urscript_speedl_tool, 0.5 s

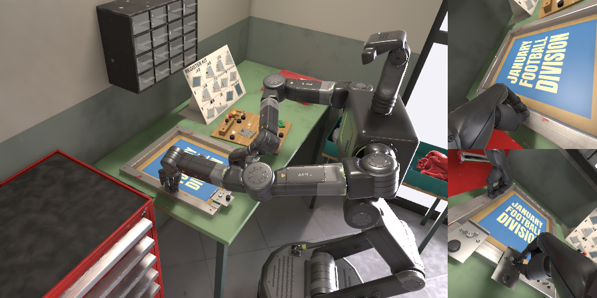R 95 912 1013, 0 100 0, -85 0 52, 0, tips 15 39 125, 16 55 126, 7 45 63, -10 43 56, -22 42 51. L -142 936 935, 4 99 -16, 32 -16 -93, 0, tips 12 -45 122, 21 -44 123, 5 -49 124, -12 -51 122, -28 -88 110. Base. Camera 975, 3 61 79, 100 -5 0

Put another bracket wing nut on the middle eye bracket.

speedl(in_tool([0.000, 0.000, 0.000, 0.00, 0.00, 0.00]), a=5) # right
rq_move(235) # right
set_thumb([-0.001, -0.019, 0.001]) # right
set_index([-0.002, 0.014, 0.000]) # right
set_middle([0.000, -0.001, 0.012]) # right
set_ring([0.000, -0.003, 0.010]) # right
set_little([0.001, -0.003, 0.008]) # right
speedl(in_tool([0.000, 0.000, 0.000, 0.00, 0.00, 0.00]), a=5) # left
rq_move(253) # left
set_thumb([0.000, 0.000, 0.000]) # left
set_index([0.000, 0.000, 0.000]) # left
set_middle([0.000, 0.000, 0.000]) # left
set_ring([0.000, 0.000, 0.000]) # left
set_little([0.000, 0.000, 0.000]) # left
set_base([0.000, 0.000, 0.000])
